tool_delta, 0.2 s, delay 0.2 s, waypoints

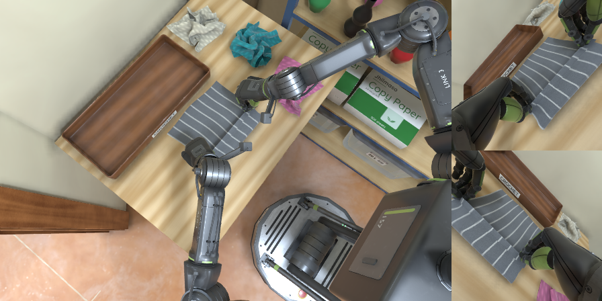R 77 893 372, 5 100 -7, -89 8 44, 0, tips 15 43 125, 23 48 125, 4 50 126, -12 47 122, -27 49 110. L -51 894 210, 7 100 -6, 55 -9 -83, 0, tips 15 -44 122, 21 -57 125, 4 -53 124, -13 -51 122, -28 -52 110. Base. Camera 933, 1 97 25, 100 -1 0

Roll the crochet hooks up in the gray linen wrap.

R498505502t501516494i498491496m501493496r500500500l500500500 L498495502500500500501t501492497i500508497m500501499r500500500l500499500 B500499500
